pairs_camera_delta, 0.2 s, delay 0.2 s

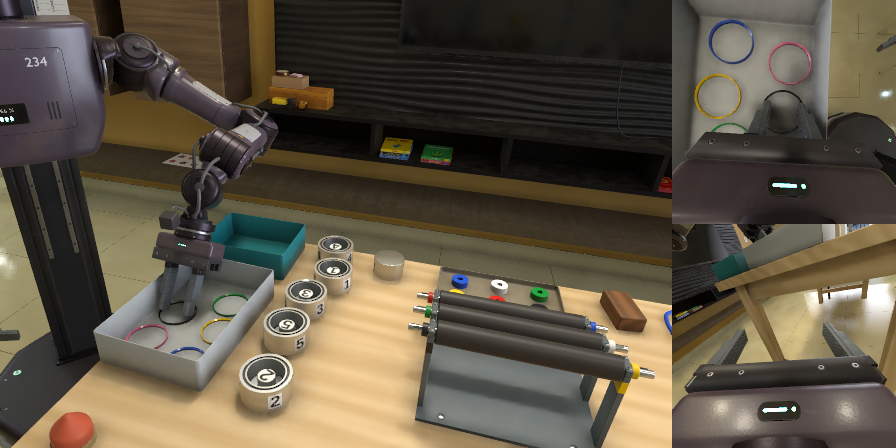R -591 245 830, 97 0 23, 18 63 -76, 110. L -277 143 821, -21 98 -6, -94 -18 28, 37. Camera 1283, 4 -89 -46

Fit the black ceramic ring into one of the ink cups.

R: position x=+0 y=+0 z=+0 | L: position x=+0 y=-3 z=-3 rotation rx=+0.0 ry=+0.0 rz=-0.1 grip=+6
